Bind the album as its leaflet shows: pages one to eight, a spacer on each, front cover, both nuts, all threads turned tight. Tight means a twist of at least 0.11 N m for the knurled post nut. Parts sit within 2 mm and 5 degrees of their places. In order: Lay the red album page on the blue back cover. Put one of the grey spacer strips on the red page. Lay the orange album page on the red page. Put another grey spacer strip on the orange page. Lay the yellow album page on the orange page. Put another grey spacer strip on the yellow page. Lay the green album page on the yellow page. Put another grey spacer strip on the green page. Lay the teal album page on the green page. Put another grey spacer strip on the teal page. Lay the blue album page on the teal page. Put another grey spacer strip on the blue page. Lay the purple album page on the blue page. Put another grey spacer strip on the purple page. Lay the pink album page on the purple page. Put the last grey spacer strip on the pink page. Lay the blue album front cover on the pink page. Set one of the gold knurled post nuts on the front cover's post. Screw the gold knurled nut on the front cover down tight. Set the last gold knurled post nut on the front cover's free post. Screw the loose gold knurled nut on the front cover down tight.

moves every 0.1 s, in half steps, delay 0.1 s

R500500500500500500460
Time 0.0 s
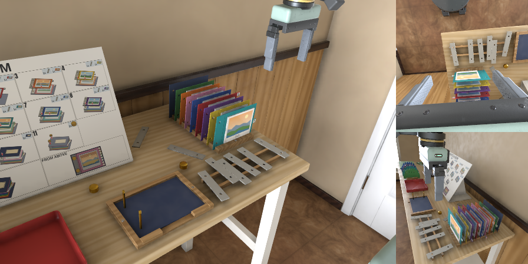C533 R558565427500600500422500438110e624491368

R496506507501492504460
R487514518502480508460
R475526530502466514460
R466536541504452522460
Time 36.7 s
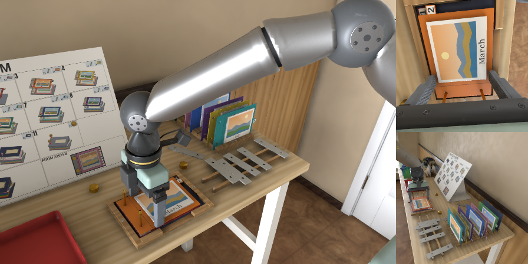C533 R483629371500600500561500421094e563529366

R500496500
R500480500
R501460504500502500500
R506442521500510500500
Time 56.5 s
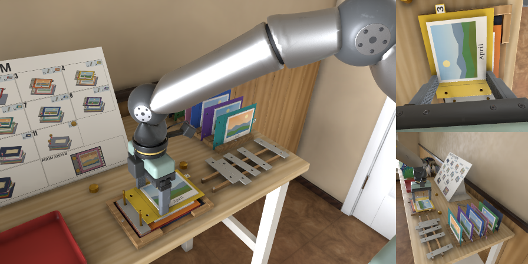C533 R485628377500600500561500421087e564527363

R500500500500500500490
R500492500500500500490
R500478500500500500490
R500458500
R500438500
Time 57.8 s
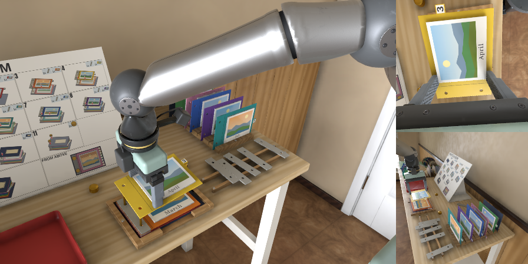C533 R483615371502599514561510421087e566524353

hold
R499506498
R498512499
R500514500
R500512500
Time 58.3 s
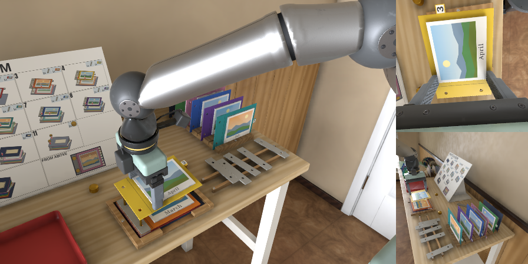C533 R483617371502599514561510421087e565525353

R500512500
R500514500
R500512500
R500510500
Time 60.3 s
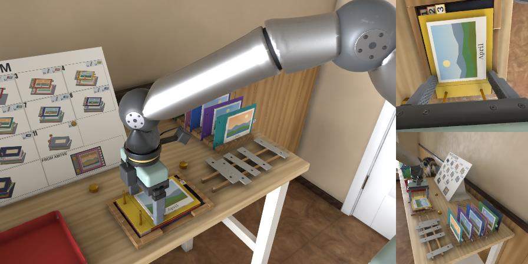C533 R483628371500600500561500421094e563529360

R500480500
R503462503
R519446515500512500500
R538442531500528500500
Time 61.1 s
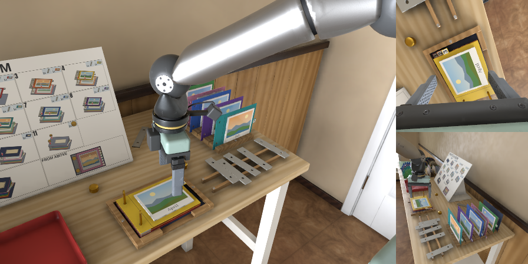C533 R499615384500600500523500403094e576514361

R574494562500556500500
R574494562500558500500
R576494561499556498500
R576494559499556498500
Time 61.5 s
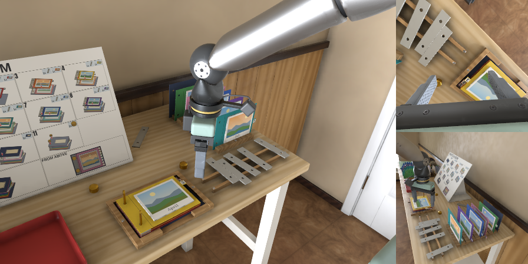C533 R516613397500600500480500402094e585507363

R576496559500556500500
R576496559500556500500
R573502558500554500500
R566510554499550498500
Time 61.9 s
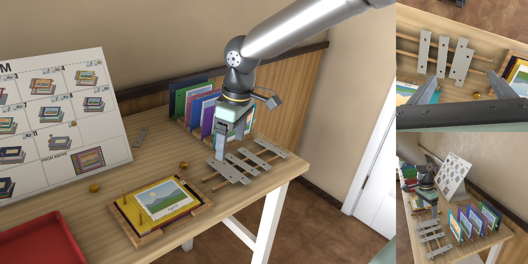C533 R533613410499600500440499420094e592503365

R544522535499532498500
R522530517500516500500
R506522505
hold
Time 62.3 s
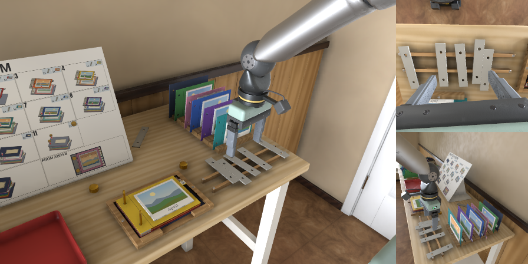C533 R539618415500600500428499431094e592503367

hold
hold
R500518500502500499460
R500536500502500499460e477514500
R500546500500500500460
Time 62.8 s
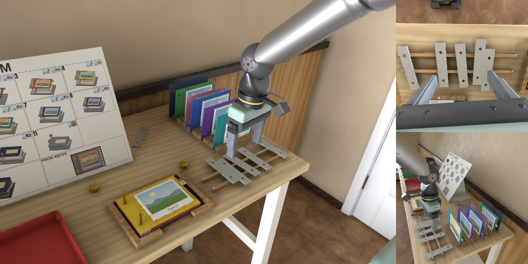C533 R539621415500600500428500431061e589505367

R502548499500500500475
R502538499
R499522498
R500510500
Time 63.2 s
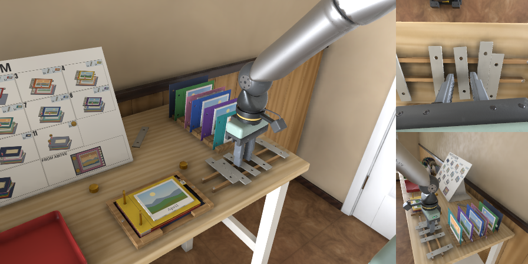C533 R539630415500600500428500431029e585508369

hold
hold
R500500500500500500496
hold
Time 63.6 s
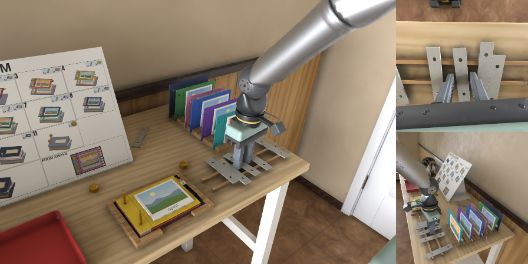C533 R539630415500600500428500431027e585508370

R500500500500500500496
hold
R501500502500500500496
hold
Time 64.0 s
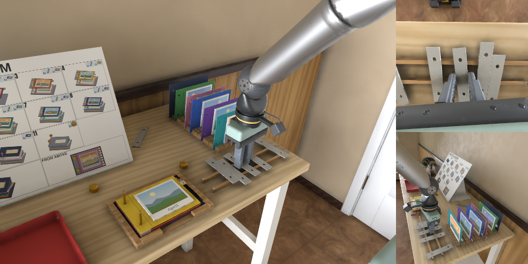C533 R539630415500600500428500431022e585508370

R500496500500500500496
R499478498
R494458495500500500505
R475446480
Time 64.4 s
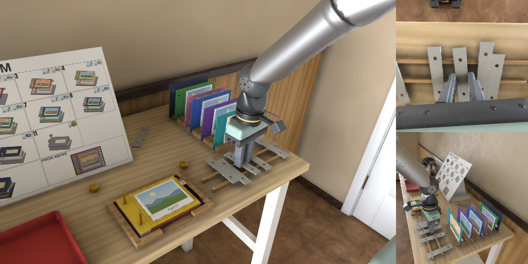C533 R539627415500600500428500431021e587506368

R451446462502502499500
R435464448
R424484439502504499500
R419496436504504499500
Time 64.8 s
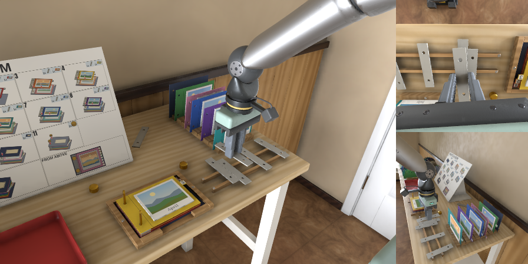C533 R528617406500600501427501432021e586506361

R421496436504504501500
R421496436502504501500e462526461
R419494436502504499500
R419496436504504499500
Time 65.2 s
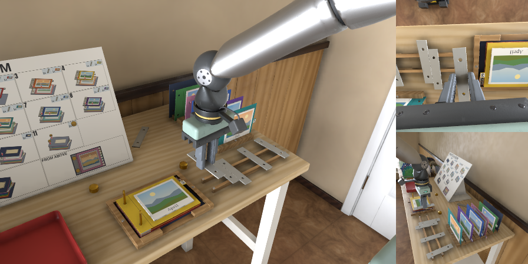C533 R510616392501600504425503434021e577512353

R421496438502504501500
R421496436502504501500
R421494436502504501500
R421494436502502501500
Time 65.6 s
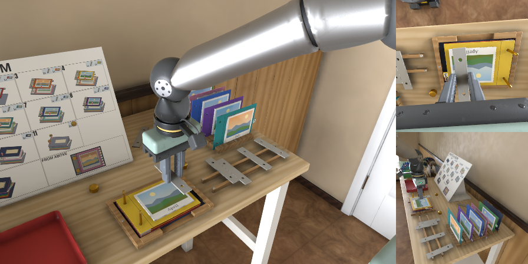C533 R492615378501600506422505437021e568521347

R425498443502502501500
R446508457502502501500
R470516475502502499500
R486512489
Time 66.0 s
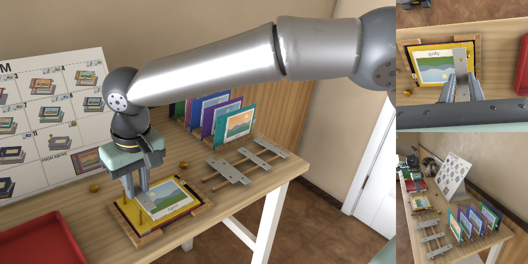C533 R478616367501600509421506439021e561531343

hold
R500500500
hold
hold
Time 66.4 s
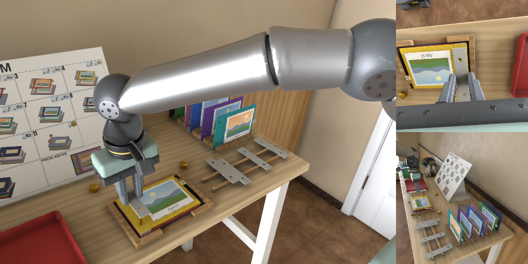C533 R477617366502600509421507439021e560532343

R500506500
R500512500
R500516500
R501516502
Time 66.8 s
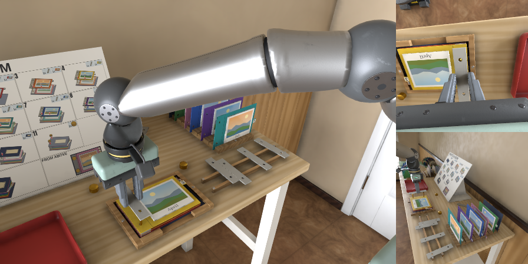C533 R477619366502600509421507439021e560533343

R501516502
R500512500
hold
R500502500
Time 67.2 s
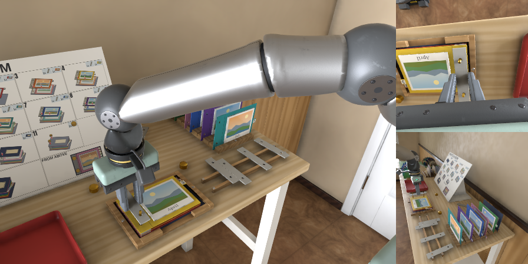C533 R477622366502600509421507439021e559533343

R500502500
hold
R500502500498500501500
R500512500494500502500
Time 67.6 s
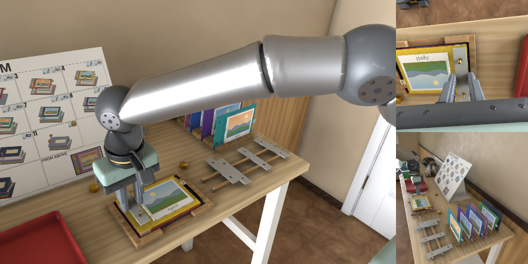C533 R477622366501600508421506439021e559533343

R501522502490500501500
R501528502488500501500
R500526500490500503500
R500514500
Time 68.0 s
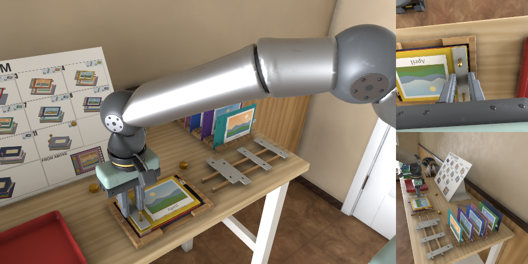C533 R477628366500600501421500438021e558535347

hold
hold
R500500500500500500510
R500500500500500500507
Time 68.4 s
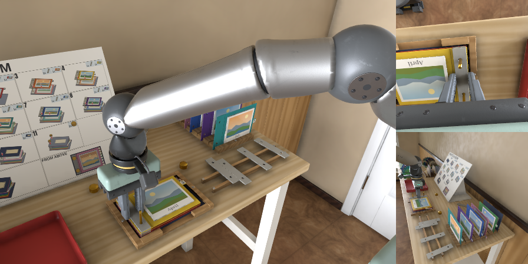C533 R477628366500600500421500438031e558535347

hold
hold
R500496500
R500478500
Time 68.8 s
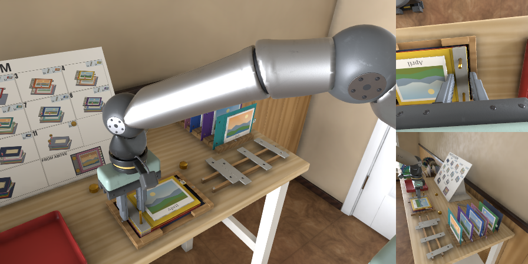C533 R477628366500600500421500438028e558535347

R501456504
R506438519501492502500
R512432542501484504500
R521450571502474506500e527464528
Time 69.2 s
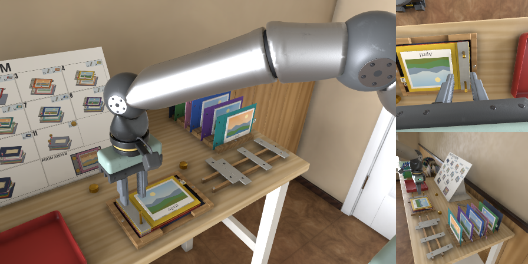C533 R478615371498600501425499434028e562528349

R526474590502466508500
R527482598504464507500
R527482600505462509500
R526484597503462510500
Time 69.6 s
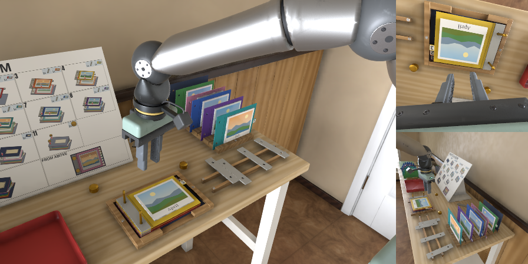C533 R484610392491600502446497416028e568522359

R529484598503464510500
R529482598505464509500
R528482596504462507500
R526482597504462507500
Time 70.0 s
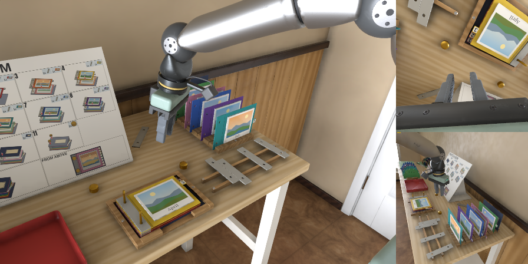C533 R491606413485599501473497404028e575518372

R527484598503462510500
R528484596503462510500
R528484596505464509500
R526482597505464509500
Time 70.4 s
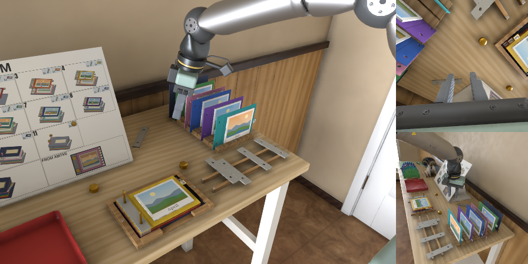C533 R498602438477597498505499400028e580519386

R528482596503462510500
R528484596503462510500
R528484596505464509500
R528484596505464509500
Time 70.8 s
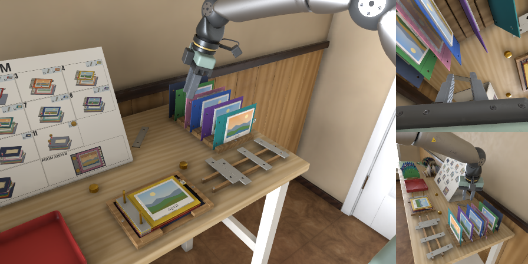C533 R503599457472596494530502405028e585525401

R528484596503462510500
R528486596503462510500
R526492590503466510500
R516510562502476506500
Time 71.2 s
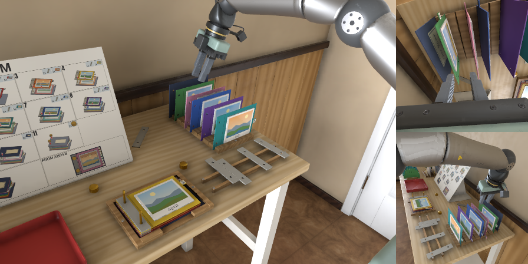C533 R510596478468594487555507417028e588541417

R506524534503486503500
R500518513502494501500
hold
R500500500500500500500
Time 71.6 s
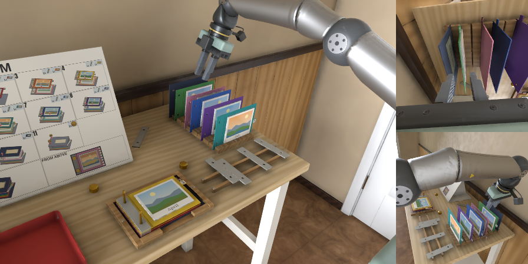C533 R511599482468594486560509421028e587548420

hold
R498502499500500500486
R493516496
R490528495
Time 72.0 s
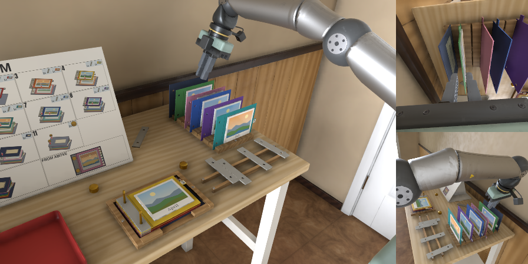C533 R510600482468594486560509421014e587549420

R488536493
R488538493
R488538493
R490530495
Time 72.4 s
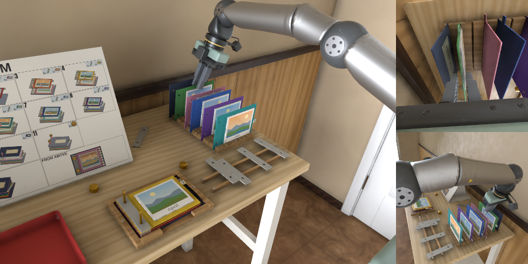C533 R507608480468594486560509421014e585550420

R495518497
hold
hold
hold
R500500500500500500486
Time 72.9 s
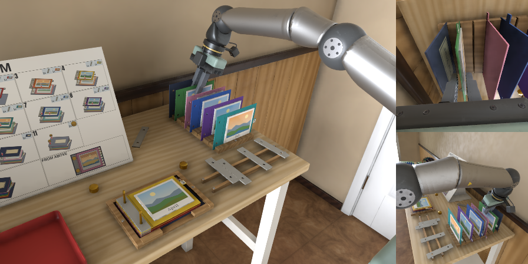C533 R507611480468594486560509421014e585551420

hold
hold
hold
R494490500
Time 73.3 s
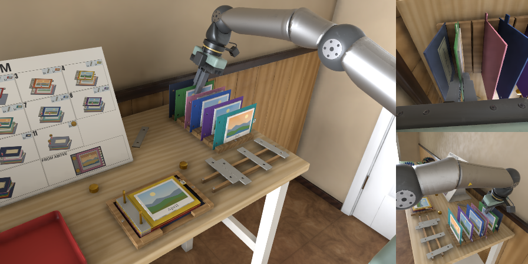C533 R507611480469594485561507421005e585552420

R486472494
R466458477506502505500
R439452455507504508500
R424466447507506510500
